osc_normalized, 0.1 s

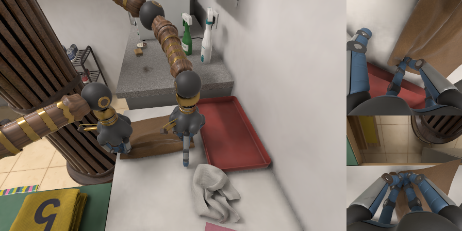R 493 -189 844, 0 0 -100, 34 94 0, 0, tips 0 -10 180, 10 -2 180, 1 8 183, -12 -4 181. L 729 -63 845, 0 0 -100, -97 -25 0, 0, tips 0 12 182, 116 0 177, 0 -5 182, -116 0 177. Base. Camera 834 -444 1419, -26 62 -74, 94 33 -5

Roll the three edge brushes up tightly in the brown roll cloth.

[0.003, -0.007, 0.000, 0.000, 0.000, 0.000, 1.00, 0.000, 0.000, 0.000, 0.000, 0.000, 0.000, 0.000, 0.000, 0.000, 0.000, 0.000, 0.000, 0.010, -0.011, 0.002, 0.000, 0.000, 0.000, 1.00, 0.000, 0.000, 0.000, 0.000, 0.000, 0.000, 0.000, 0.000, 0.000, 0.000, 0.000, 0.000, 0.000, 0.000, 0.000]
